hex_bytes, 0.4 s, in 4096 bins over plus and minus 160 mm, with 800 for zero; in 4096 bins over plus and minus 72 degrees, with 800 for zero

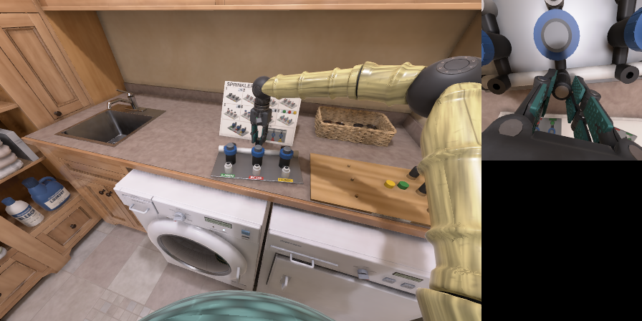R 85 457 698, -1 100 -1, -88 0 47, 27. Base. Camera 558, 0 65 76, 100 0 0

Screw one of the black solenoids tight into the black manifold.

8008008008017F6BD3FFF800800800
